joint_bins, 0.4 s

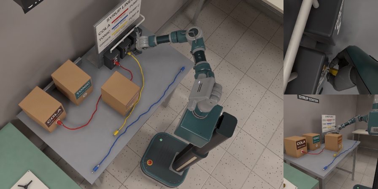R joints 93 60 -121 84 -105 45 -24, 628 -362 66, 60 44 -66, -16 -75 -64, 1, tips 12 41 121, 14 69 125, 7 45 63, -10 44 56, -22 42 50. Torso joints 764. Base. Camera 191 577 1665, 11 -40 -91, -88 -46 9

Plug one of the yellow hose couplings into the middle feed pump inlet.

131 140 121 155 84 126 179 27 128 121 129 128 134 128 128 127 130 128 127 129 128 127 129 126 128 128 128
